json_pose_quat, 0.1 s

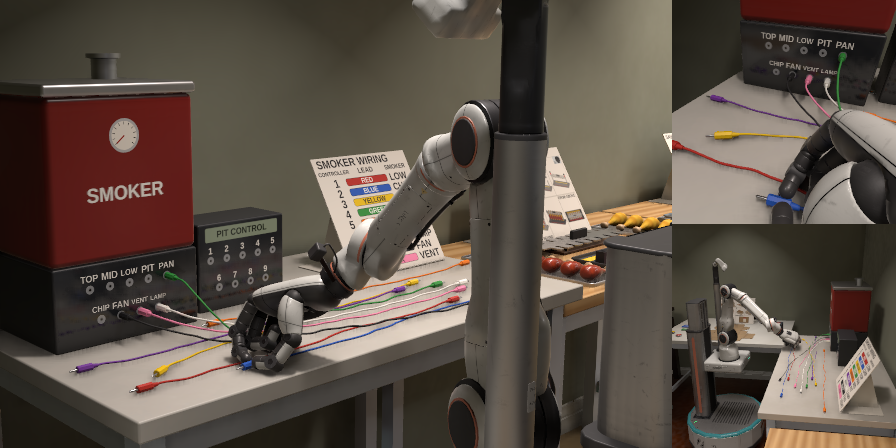R 561 16 0, 2 52 -85, 100 5 5, 0, tips 25 52 154, 26 79 156, 9 62 94, -14 58 84, -30 57 76. Base. Camera -614 939 522, 71 -68 -18, -69 -72 0
{"arm": {"position": [0.561, 0.016, 0.000], "rotation": [0.177, -0.659, -0.701, -0.205], "gripper": 0.000, "thumb": [0.025, 0.052, 0.154], "index": [0.026, 0.079, 0.156], "middle": [0.009, 0.062, 0.094], "ring": [-0.014, 0.058, 0.084], "little": [-0.030, 0.057, 0.076]}, "base": [0.000, 0.000, 0.000]}

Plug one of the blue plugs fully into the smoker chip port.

{"arm": {"position": [0.563, 0.017, 0.013], "rotation": [0.177, -0.661, -0.700, -0.206], "thumb": [0.025, 0.056, 0.153], "index": [0.027, 0.075, 0.154], "middle": [0.009, 0.062, 0.091], "ring": [-0.015, 0.058, 0.081], "little": [-0.030, 0.058, 0.074]}}
